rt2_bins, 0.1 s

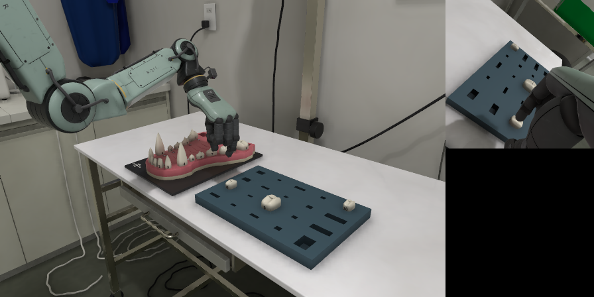R 572 53 871, 0 1 -100, 21 -98 -1, 17, tips 19 31 149, 20 82 150, 8 52 89, -13 48 79. Camera 138 -660 1209, 48 79 -38, 85 -53 -3

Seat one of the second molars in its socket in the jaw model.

0 125 114 123 128 128 124 215 128 128 128 128 128 128 128 128 128 128 128 128
